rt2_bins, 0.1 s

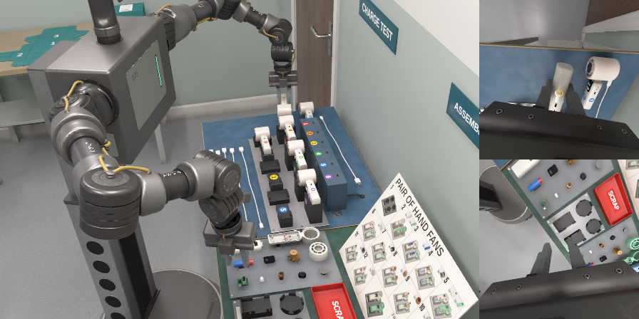R 444 -336 203, 6 12 -99, 100 -1 6, 32. L 385 644 77, 3 -8 -100, 98 18 1, 26. Base. Camera 717 -1147 1105, -24 78 -58, 97 24 -8

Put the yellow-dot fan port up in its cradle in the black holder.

0 128 128 128 128 128 128 182 123 121 138 126 126 101 228 128 128 128
